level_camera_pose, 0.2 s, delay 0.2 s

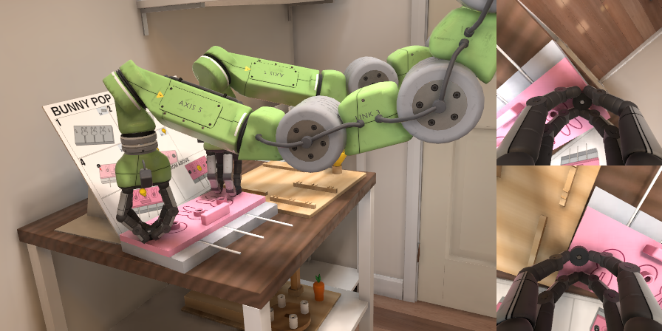R -72 348 969, 0 100 0, -20 0 -98, 22, tips 19 -19 146, 18 19 146, -18 3 146, -18 -6 145. L -198 349 773, -1 100 0, -97 -1 -25, 3, tips 19 13 144, 18 -6 142, -18 -4 145, -18 5 145. Base. Camera 396, -2 30 95, 100 7 0
R482587492500600500480500402022t500500500i500500500m500500500r500500500 L451587443499600500403499475003t500500500i500500500m500500500r500500500 B500500500

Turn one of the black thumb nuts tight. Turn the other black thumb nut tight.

R482587492500600500481500402006t500532482i500458474m500460466r500540469 L451587443500600500403500475000t499473484i500528480m500540469r500460469
